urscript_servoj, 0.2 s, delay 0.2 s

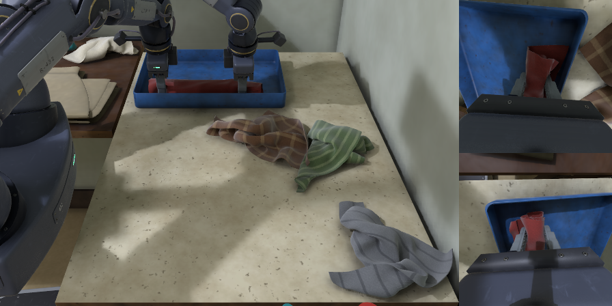R joints -59 90 5 40 -11 55 69, 350 397 31, 2 25 -97, 6 97 25, 35. L joints 20 49 14 81 -57 57 -160, 551 356 34, 2 25 -97, -7 -96 -25, 37. Torso joints 489. Base. Camera 398 -712 611, 9 80 -59, 99 -11 0
servoj([-1.0290, 1.5674, 0.0854, 0.6935, -0.1867, 0.9641, 1.2081]) # right
rq_move(173) # right
servoj([0.3458, 0.8615, 0.2499, 1.4170, -0.9896, 0.9952, -2.7925]) # left
rq_move(169) # left
set_torso([0.489])
set_base([0.000, 0.000, 0.0000])

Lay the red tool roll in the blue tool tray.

servoj([-1.0282, 1.5649, 0.0812, 0.6969, -0.1900, 0.9621, 1.2085]) # right
rq_move(143) # right
servoj([0.3463, 0.8619, 0.2454, 1.4205, -0.9927, 0.9994, -2.7931]) # left
rq_move(144) # left
